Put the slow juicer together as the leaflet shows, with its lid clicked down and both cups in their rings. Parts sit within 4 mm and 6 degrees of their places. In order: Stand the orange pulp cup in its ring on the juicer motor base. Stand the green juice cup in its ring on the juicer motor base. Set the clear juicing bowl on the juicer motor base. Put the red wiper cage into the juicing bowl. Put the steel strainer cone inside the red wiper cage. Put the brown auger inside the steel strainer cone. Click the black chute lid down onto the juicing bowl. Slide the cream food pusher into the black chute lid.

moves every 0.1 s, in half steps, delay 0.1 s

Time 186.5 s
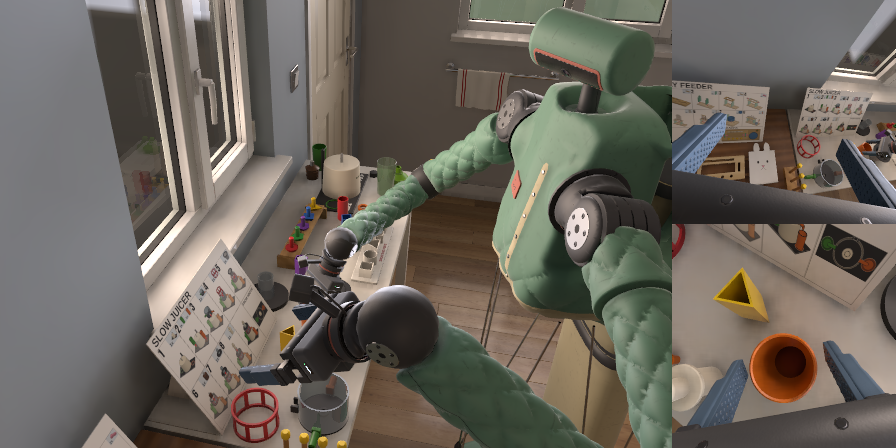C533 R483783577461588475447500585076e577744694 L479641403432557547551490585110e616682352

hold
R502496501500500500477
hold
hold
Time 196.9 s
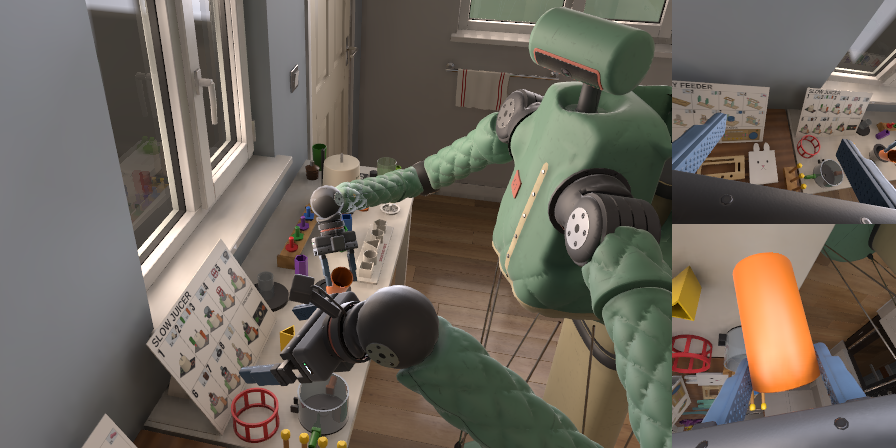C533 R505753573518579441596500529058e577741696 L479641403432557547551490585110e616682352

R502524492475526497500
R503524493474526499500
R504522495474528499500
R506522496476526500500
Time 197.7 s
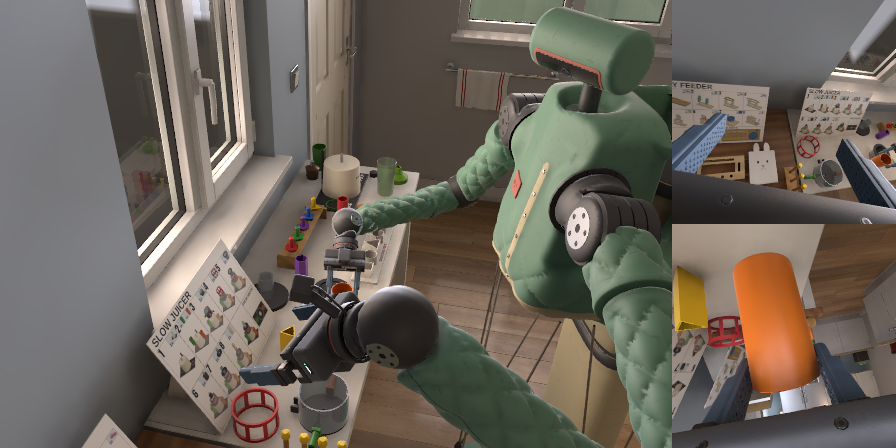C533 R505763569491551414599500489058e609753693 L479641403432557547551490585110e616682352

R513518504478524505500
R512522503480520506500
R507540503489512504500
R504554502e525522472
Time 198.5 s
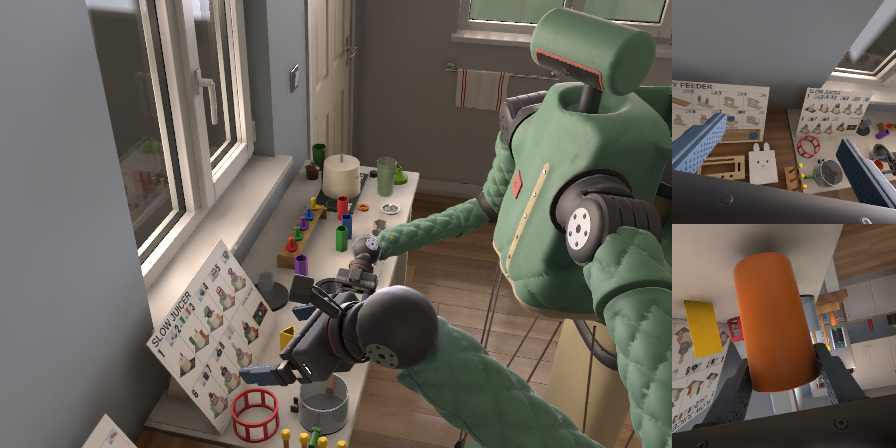C533 R508779570472535410595500470058e632760684 L478641403432557547551490585110e616682352

R504510502
hold
hold
hold
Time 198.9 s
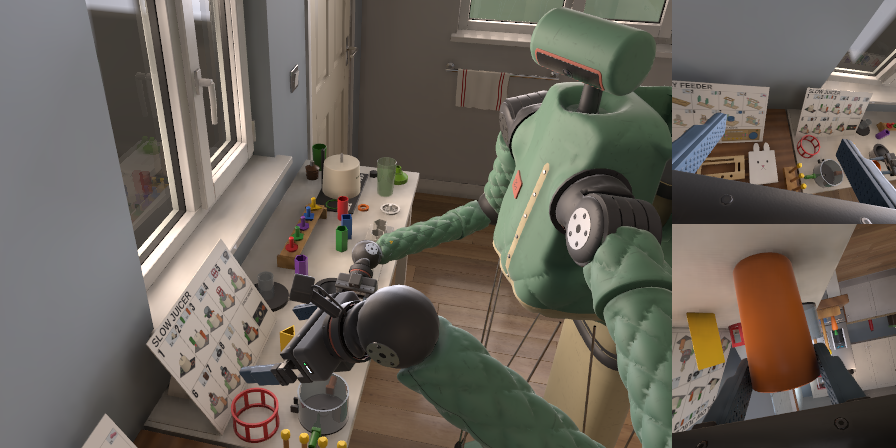C533 R508782570472535410595500470058e633761683 L479641403432557547551490585110e616682352

R501498503500500500521
hold
hold
hold
R505484504
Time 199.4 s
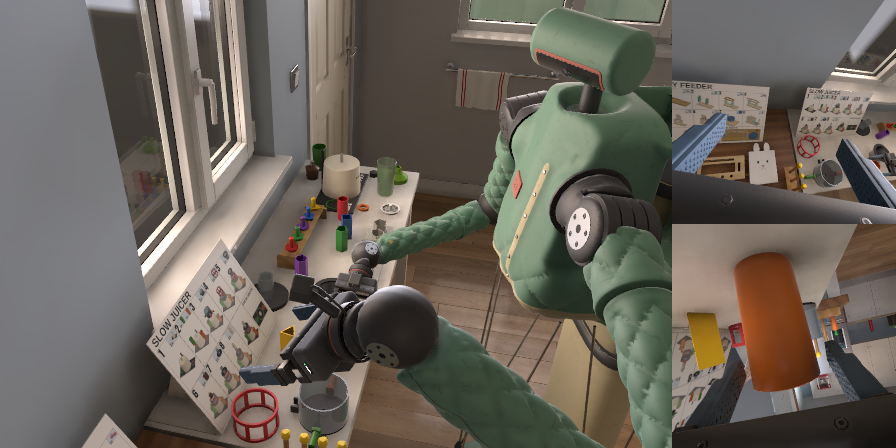C533 R508782570472535411595500470079e632761683 L479641403432557547551490585110e616682352

R505462509
R506440514
R507426519
R508440515503494499500
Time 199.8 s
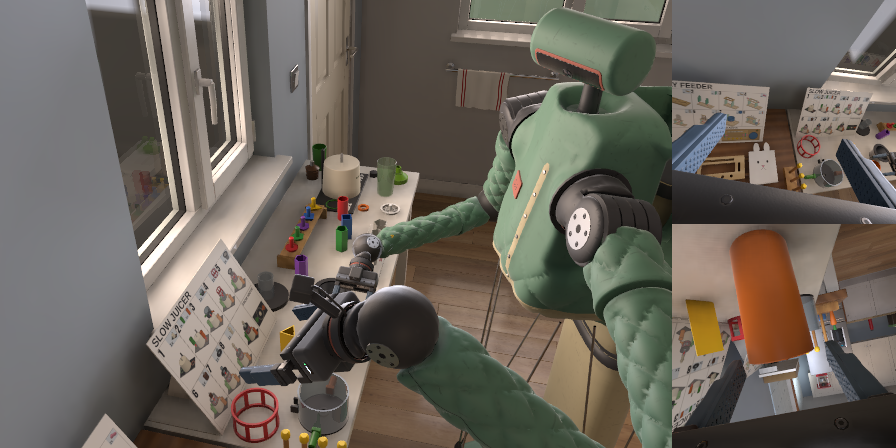C533 R509775571472535411595500470079e632759686 L479641403432557547551490585110e616682352

R509464509512482497500
R509486504518472495497
R507496503520470496500
R507498503521470497500
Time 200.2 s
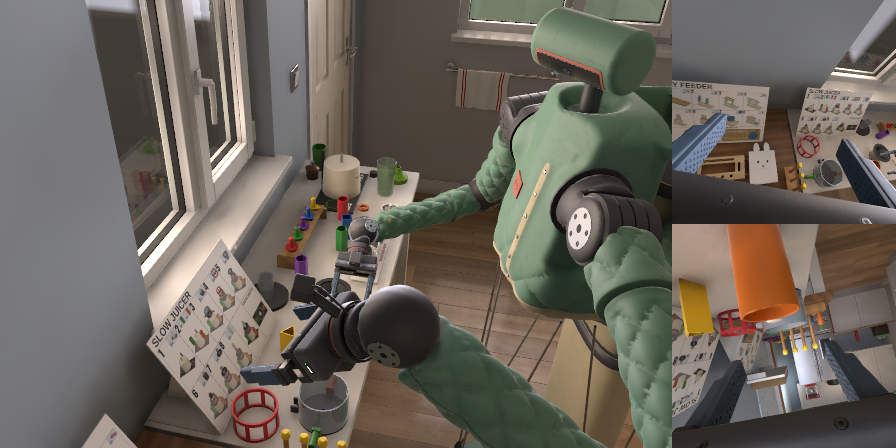C533 R510767573483542411598500481079e623753694 L479641403432557547551490585110e616682352

R509498504522470500500
R511498505522470500500
R511496505522468500500
R508496506521470501500
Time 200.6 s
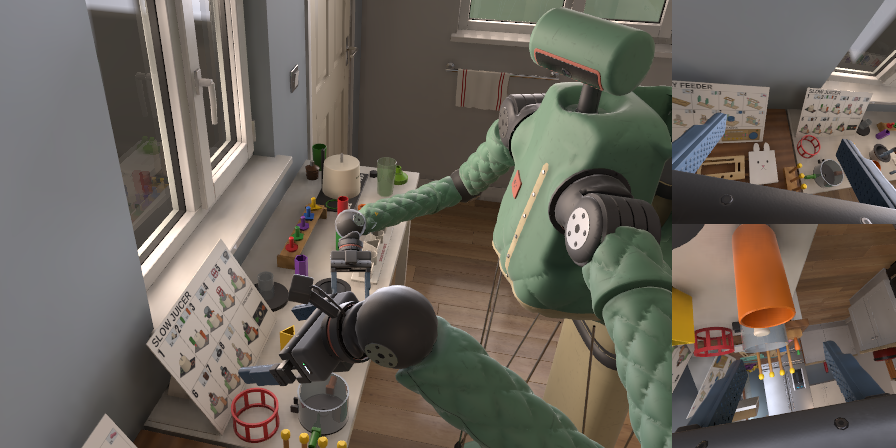C533 R511767574502556417600500503076e608748699 L478641403432557547551490585110e616682352

R505496507521470503500
R505496507520470505500
R505496507522470506500
R506496505522470506500
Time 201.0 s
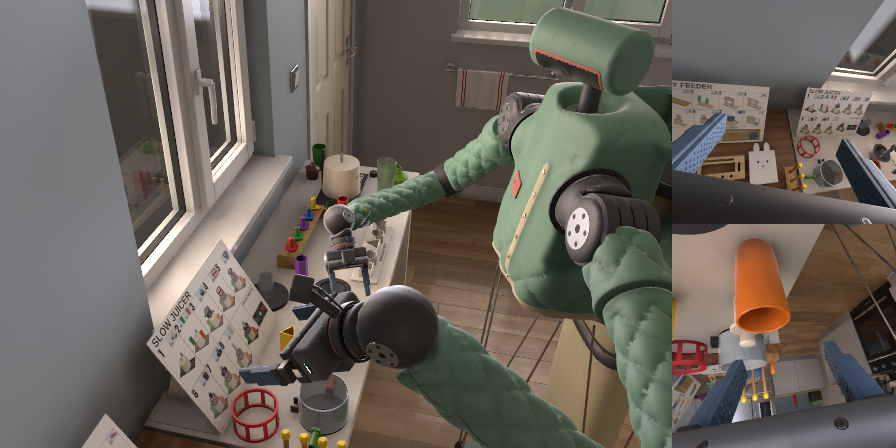C533 R513766575518568429597500525076e594744699 L479641403432557547551490585110e616682352

R506496505521470508500
R505498507520470510500
R505496507520470510500
R504496506519470511500
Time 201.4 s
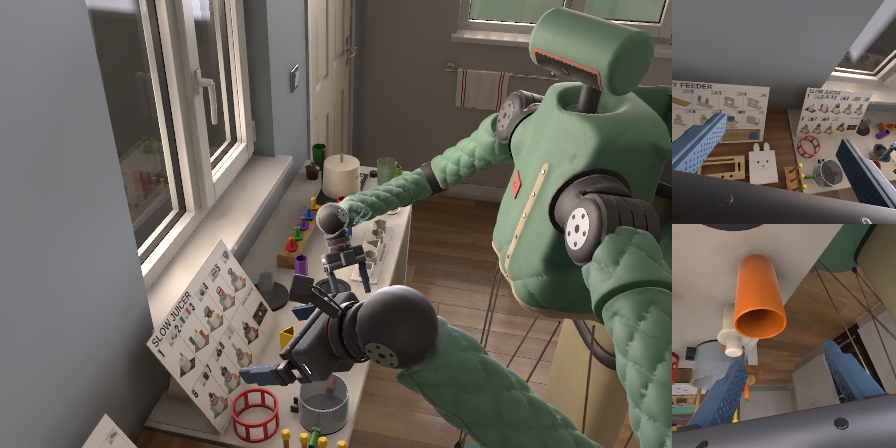C533 R513766576528580446589500546076e582742698 L479641403432557547551490585110e616682352

R503496504516470512500
R500496504516470512500
R500498504517470515500
R501500503516470517500
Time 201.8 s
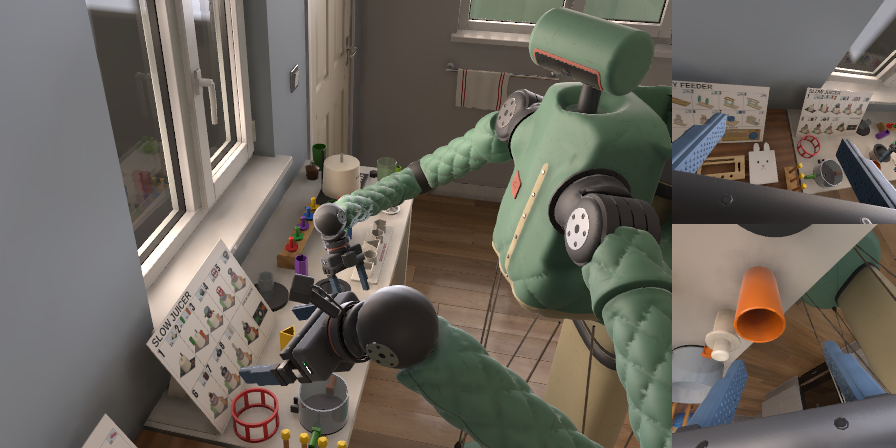C533 R513766576530588464576500565076e572739695 L479641403432557547551490585110e616682352

R501502503515470516500
R501502503515470516500
R501500503514470518500
R499500502511470519500
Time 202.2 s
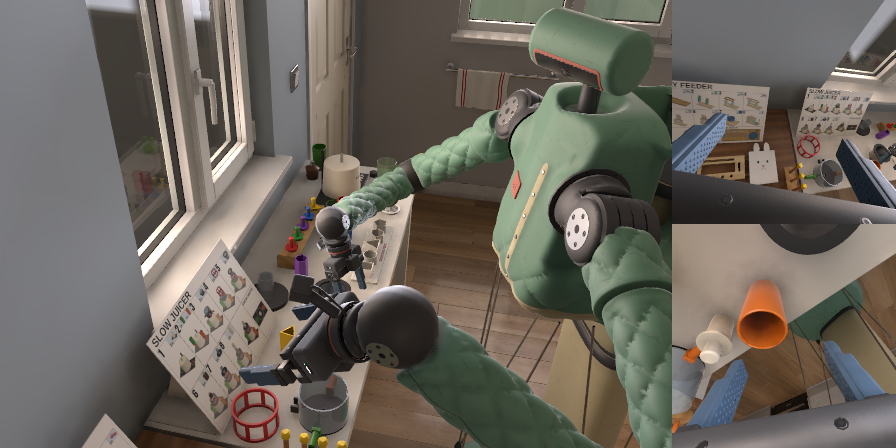C533 R513767576526595481560500580076e564737693 L479641403432557547551490585110e616682352

R499502502509470518500
R497502501509472518500e462472500
R497502501508470520500e460464505
R496502503508470521500
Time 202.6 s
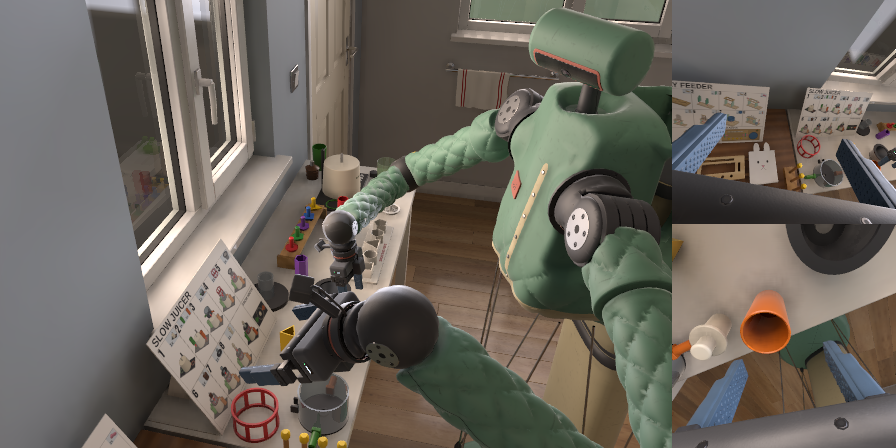C533 R513768576515599493541500591076e558734692 L479641403432557547551490585110e616682352

R497502501506470520500
R498500499505472522500
R496500498505470522500
R496502498503470521500
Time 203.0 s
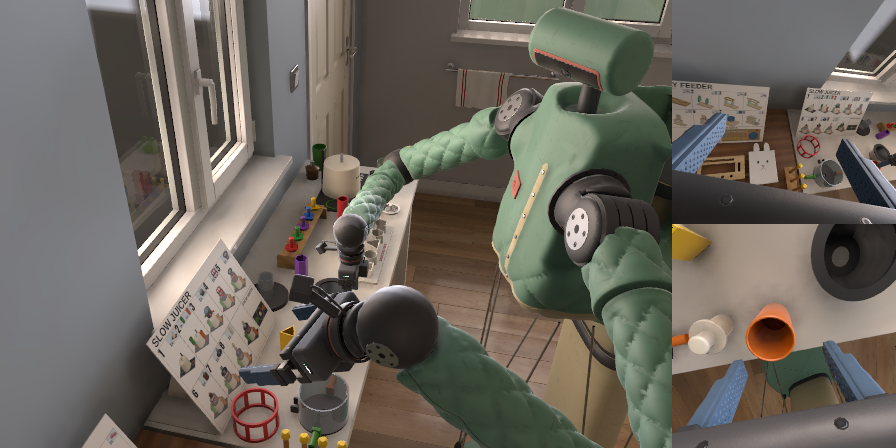C533 R511768576500600500520500598076e555729694 L479641403432557547551490585110e616682352

R496502498500470522500
R496500498500470522500
R497498496499470521500
R496498494499472521500
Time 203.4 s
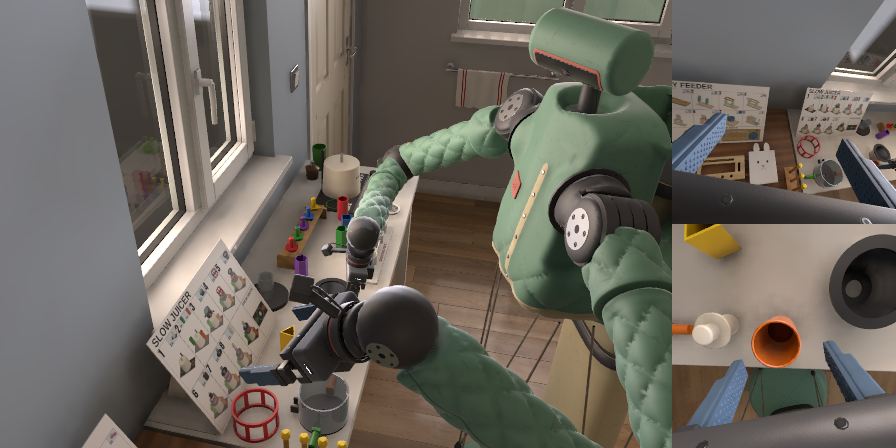C533 R510769575484599499497500600076e555727696 L479641403432557547551490585110e616682352

R496498494497472521500
R496498494495474520500
R499498497495480515500
R501498498497486510500
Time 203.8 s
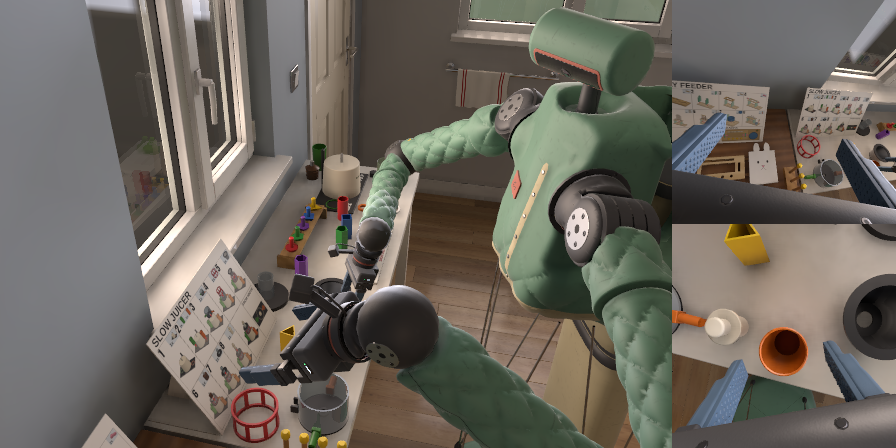C533 R509769573470595492476500597076e557724699 L479641403432557547551490585110e616682352

hold
R502498501
hold
hold
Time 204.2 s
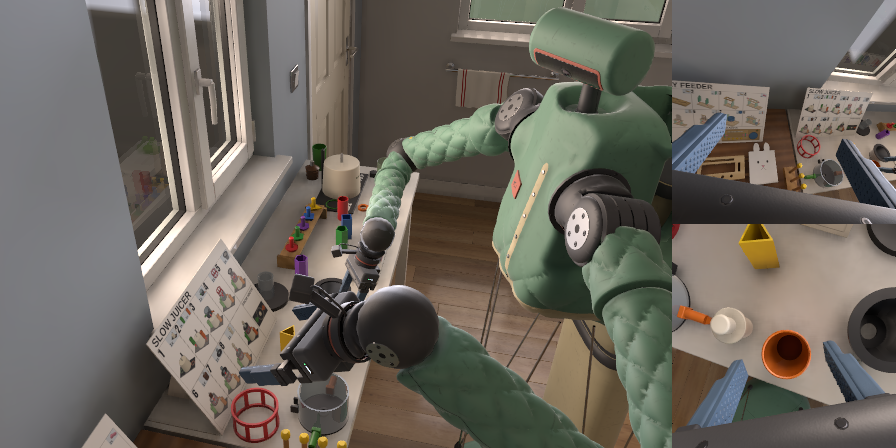C533 R509769573467594490470500595076e558724701 L479641403432557547551490585110e616682352

R501516503
R499536502e501508494
R498548499e502512492
R498548499
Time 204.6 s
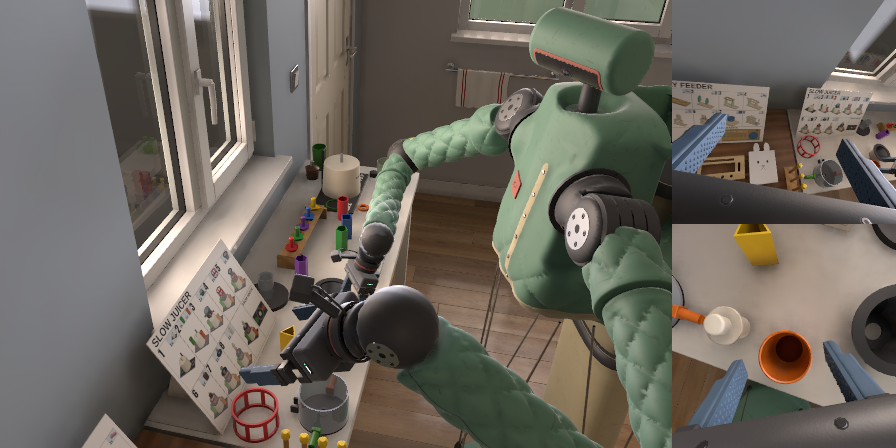C533 R508774573467594490470500595076e559724701 L479641403432557547551490585110e616682352

R500546500
R497540501
R499522502
hold
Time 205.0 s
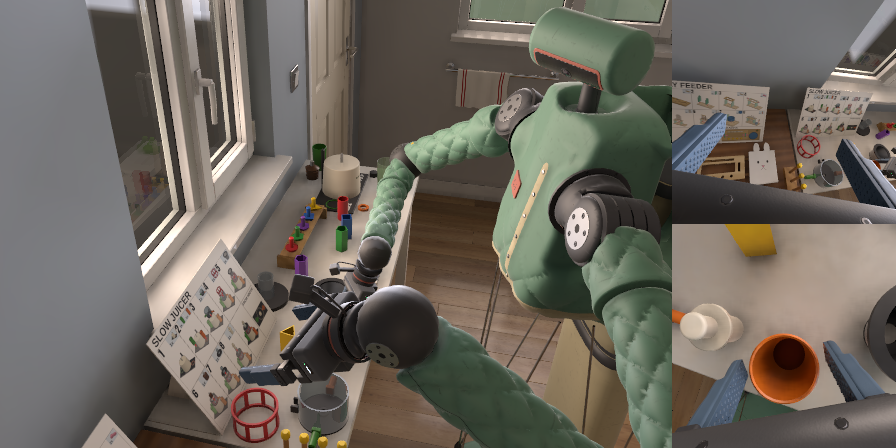C533 R508784572467594490470500595076e561727699 L479641403432557547551490585110e616682352

hold
R502498501499500502477
hold
hold
hold
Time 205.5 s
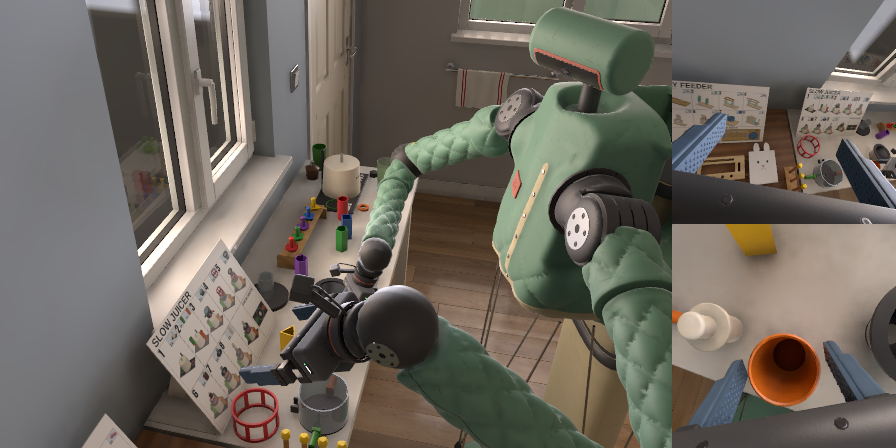C533 R508784572466594489470500595071e561728699 L479641403432557547551490585110e616682352

hold
hold
R501494503500500500493
R501480503500500500504
R501464503
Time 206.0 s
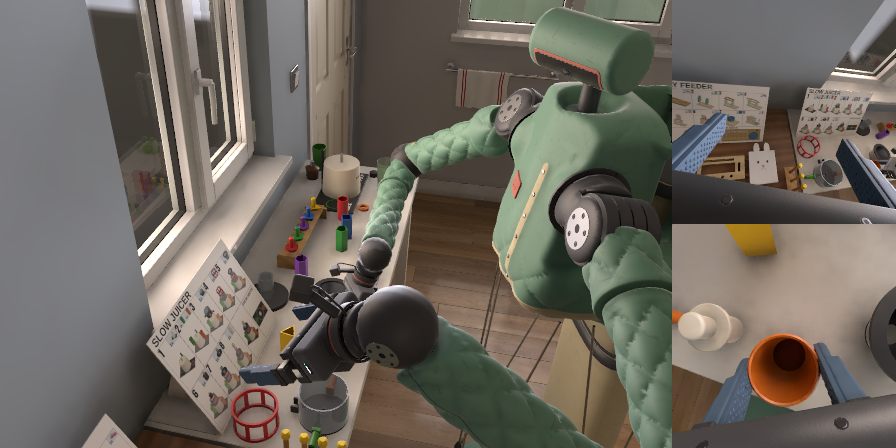C533 R508784572466594489470500595059e561728699 L479641403432557547551490585110e616682352

R503448504
R504440502
R502446501e476484500
R502460501
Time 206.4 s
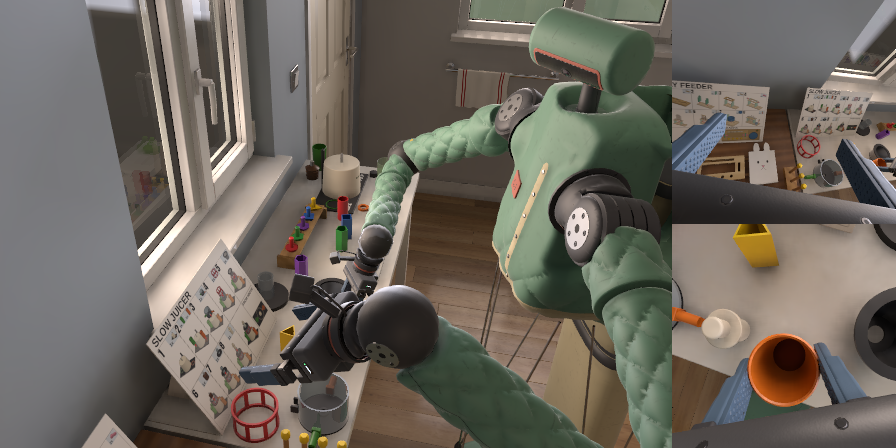C533 R508773572466594489470500595059e559725700 L479641403432557547551490585110e616682352

R501478503
hold
hold
hold
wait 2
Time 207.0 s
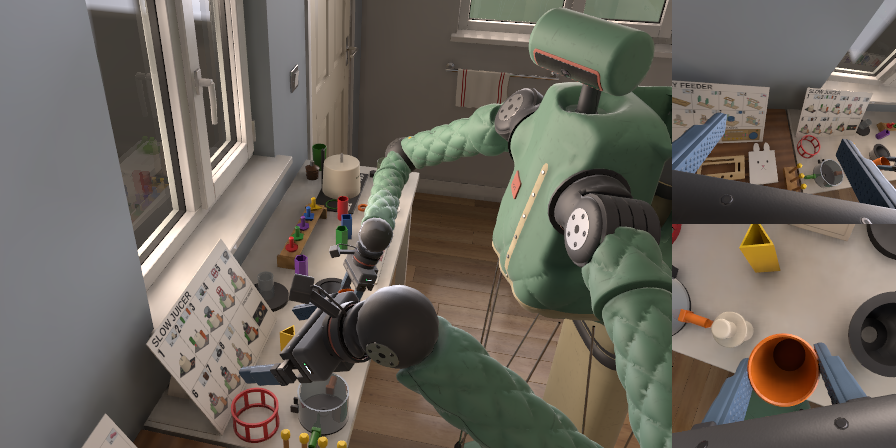C533 R508769573466594489470500595059e557723701 L479641403432557547551490585110e616682352

hold
R504498502
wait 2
R502498501
R501494503
R498474514500506500500
R494450531500512500500
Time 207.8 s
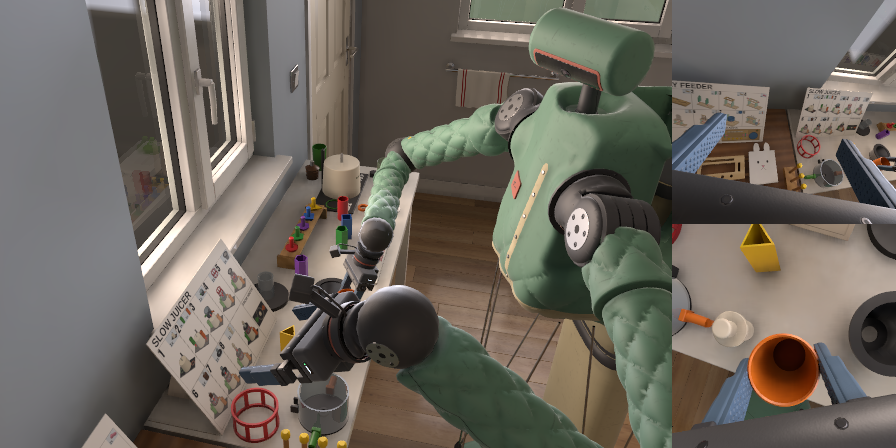C533 R508768573466594489471500596059e557723701 L479641403432557547551490585110e616682352

R491430551500516500500
R489420568500518500500
R491420580500520500500
R493428590500522500500e528430553
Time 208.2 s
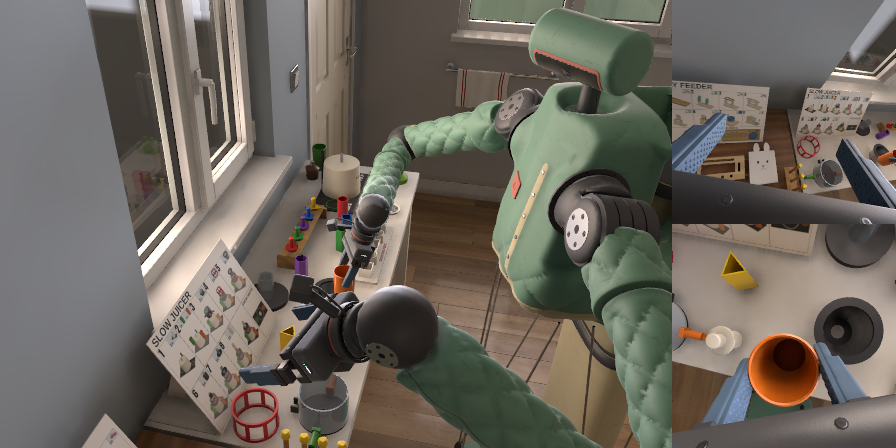C533 R505754584465594494482500598059e559715707 L479641403432557547551490585110e616682352

R494438597500522500500e539426558
R495446598500522500500e547428556
R498450601500522500500e555424555
R498452606500520500500
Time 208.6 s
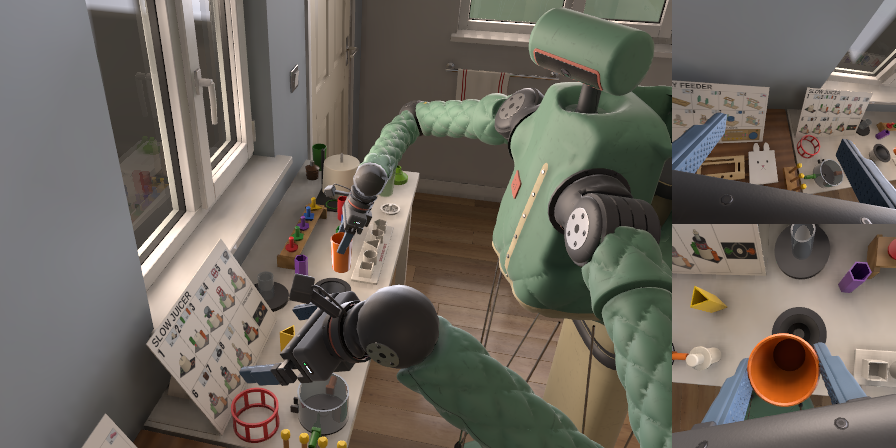C533 R503741604465594499499501600059e568700720 L479641403432557547551490585110e616683352

R499460608500520500500
R499464608500522500500
R500466611500522500500
R501470609500522500500
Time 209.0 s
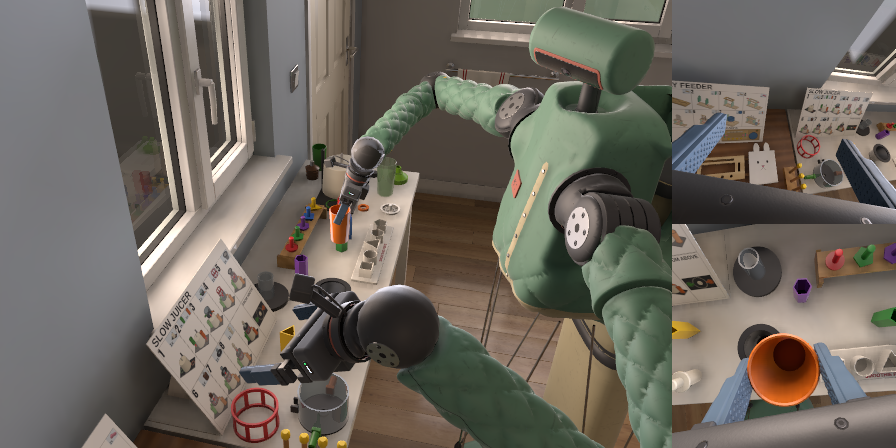C533 R503733627465594504515501599059e584680732 L479641403432556547551490585110e616683352

R502472612500522500500
R503474610502520501500
R502476612502520501500
R504478613500522500500
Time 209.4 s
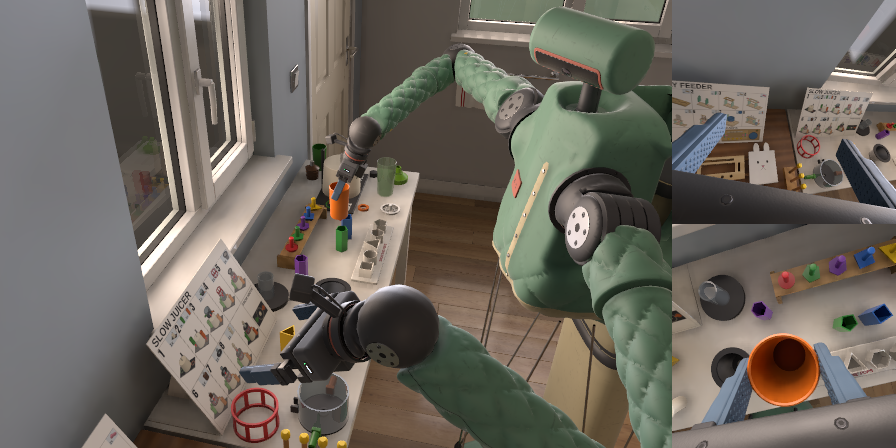C533 R502727651466594510530500595059e601660739 L479641403432557547551490585110e616683352

R504478613500522500500
R504480613500520500500
R505484614500520500500e551446496
R506486612500522500500
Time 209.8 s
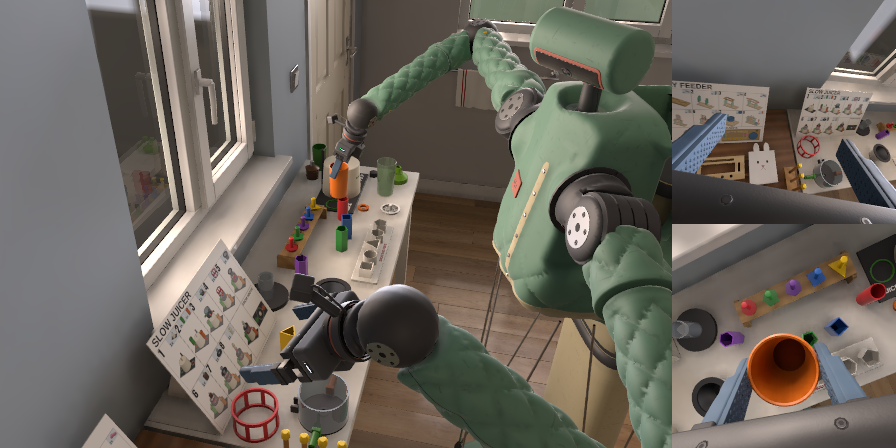C533 R502723675469594515544501590059e616640740 L479641403432557547551490585110e616682352

R505488614502522501500
R505488615502522501500
R507492610500520500500
R508494613500520500500
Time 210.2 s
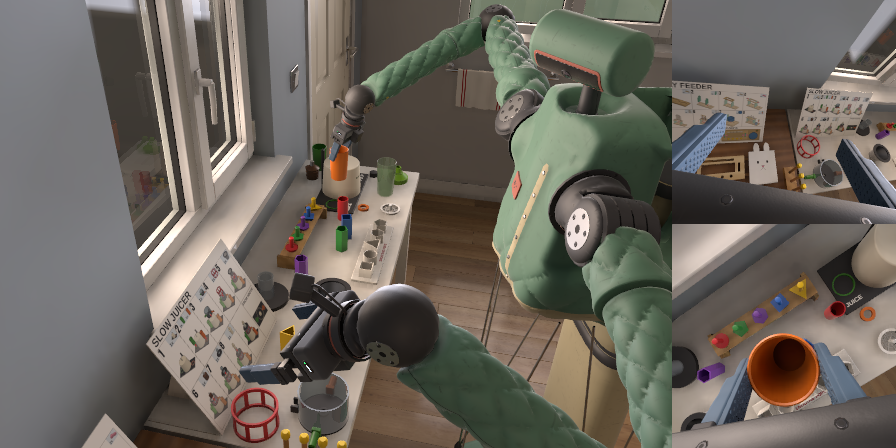C533 R503721699471594520558501581059e626629739 L479641403432557547551490585110e616682352

R509496611500522500500
R508496613500522500500e512494499
R508498613502520501500
R508500613502520501500
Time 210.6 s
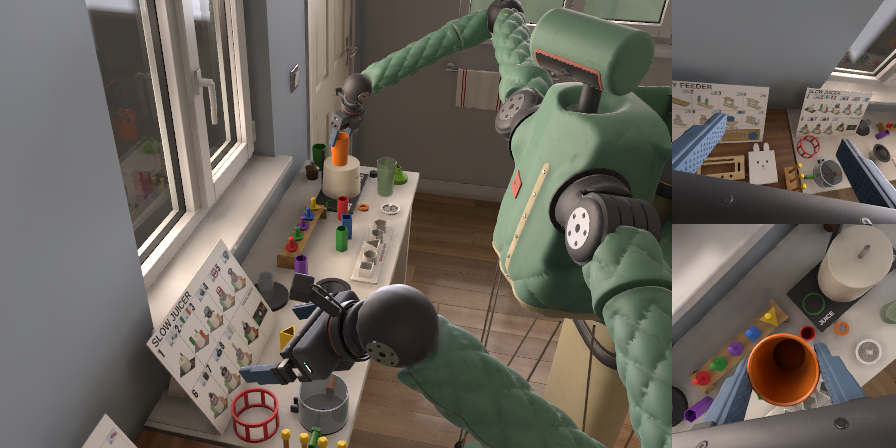C533 R504721723475594524570501571059e632623737 L479641403432557547551490585110e616682352

R511504612500522500500
R509504611500522500500
R509508611502522501500
R510510609502522501500
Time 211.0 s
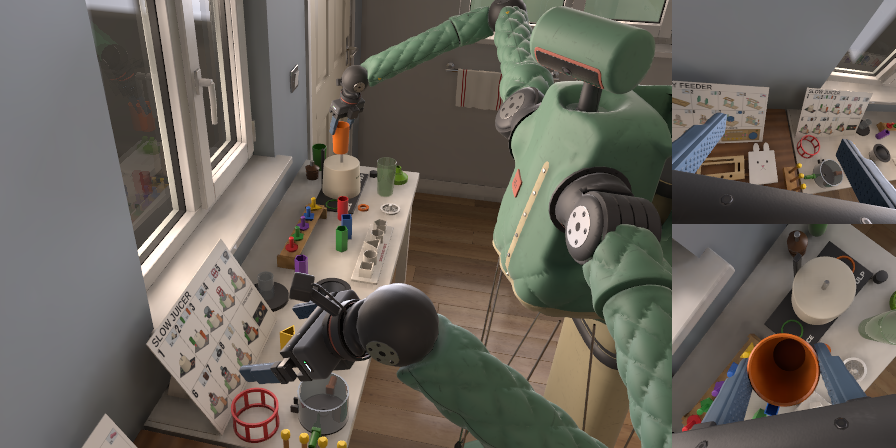C533 R505722747479594527581501559059e633621737 L479641404432557547551490585110e616682352

R512514610502520501500
R513518608500520500500
R513522606501522498500e476534508
R513526606503522499500e476538508
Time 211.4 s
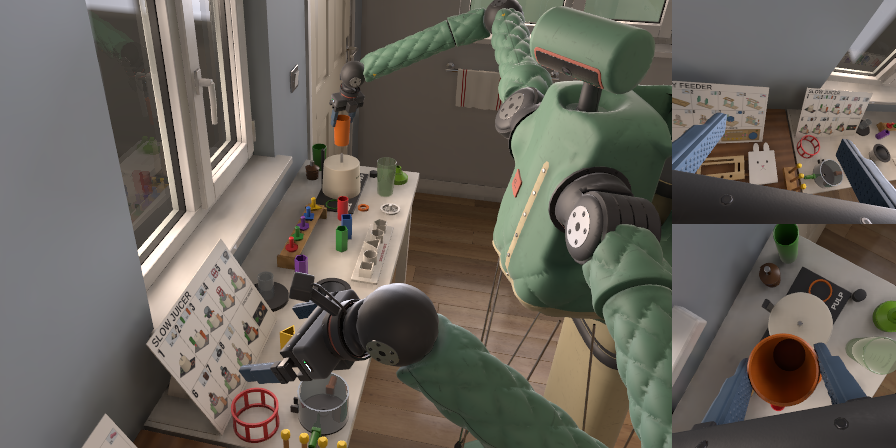C533 R507727771483594530589501546059e631623737 L479641404432557547551490585110e616682352

R514532600502520501500
R517538599502520501500
R518548593502522501500
R517554584502522501500
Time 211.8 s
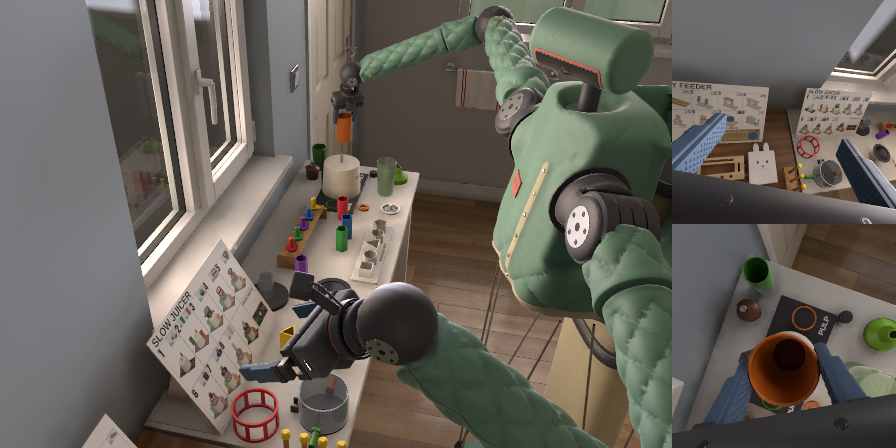C533 R509735793489594533595501531059e626630739 L479641404432557547551490585110e616682352

R514550562500516500500
R513540542500512500500
R509518518
R506502505
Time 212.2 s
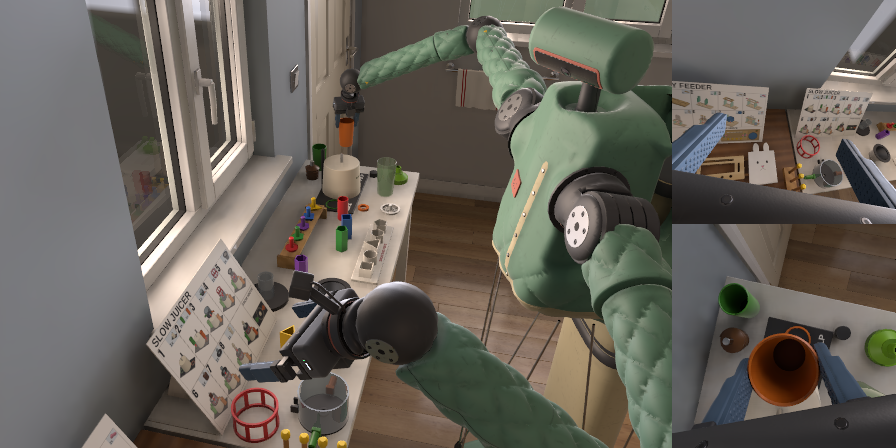C533 R512746806492594533598501520059e620638740 L478641404432557547551490585110e616682352

hold
hold
hold
hold
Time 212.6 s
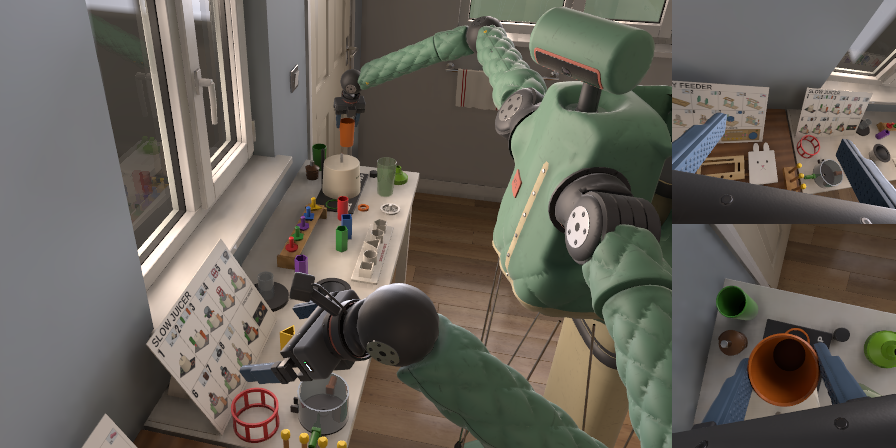C533 R512746806492594534598501520059e620638740 L479641404432557547551490585110e616683352

R500496496
hold
R500494496
hold
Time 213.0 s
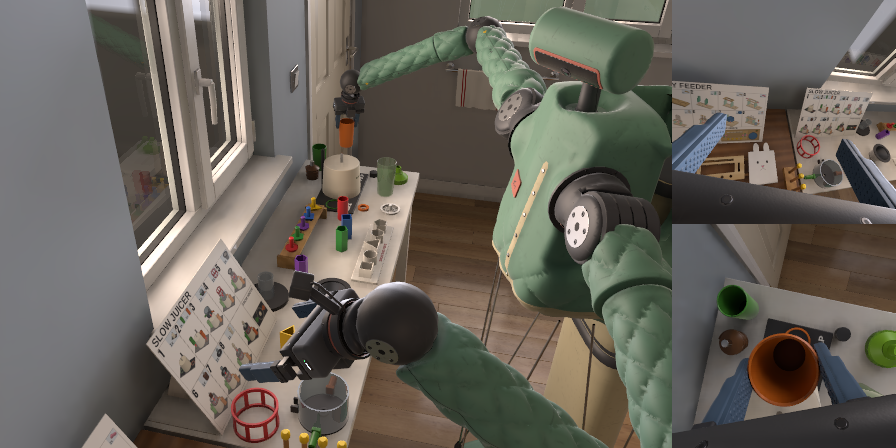C533 R512746806492594534598501520059e620638740 L479641404432557547551490585110e616682352

hold
hold
R512510508500506500500
R520526518500510500500
R517534515502508501500
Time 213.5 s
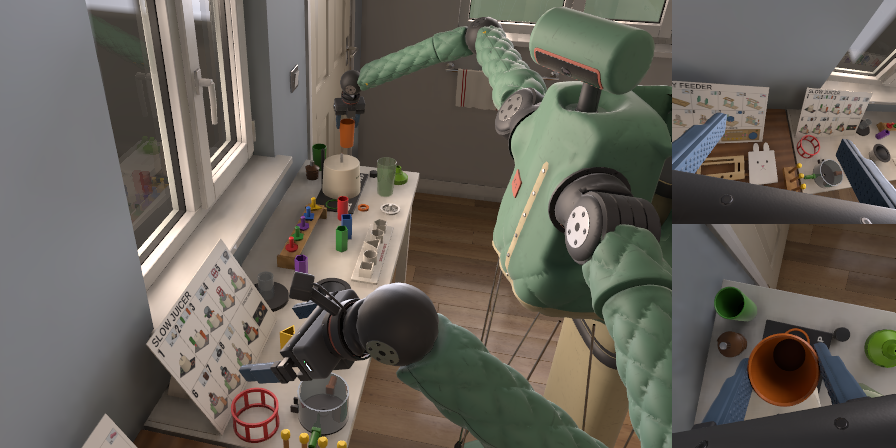C533 R513748807493594534598501517059e619639740 L479641404432557547551490585110e616682352

R510532507502506501500
R506530501501506498500
R504524497
R502524496
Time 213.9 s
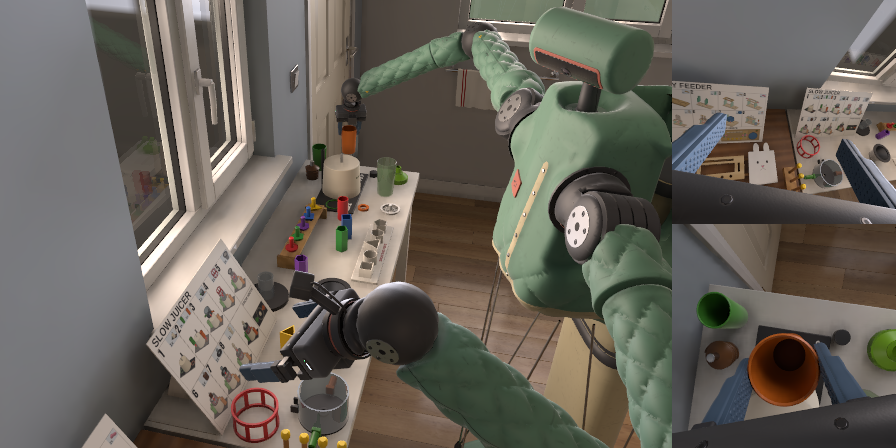C533 R514755809495594535599500513059e617642740 L479641404432557547551490585110e616682352

R503526499
R503534499
R501542498
R502546496
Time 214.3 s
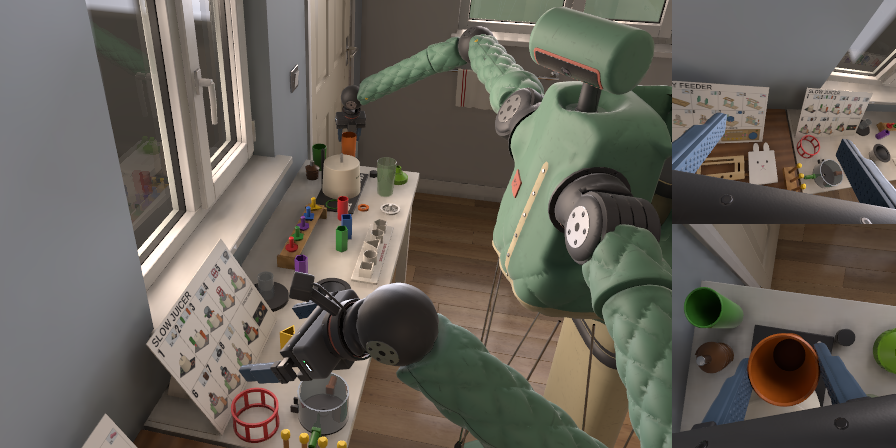C533 R514763809495594535599500513059e614646740 L479641404432557547551490585110e616682352

R503544499
R503542499
R502544496
R504540497
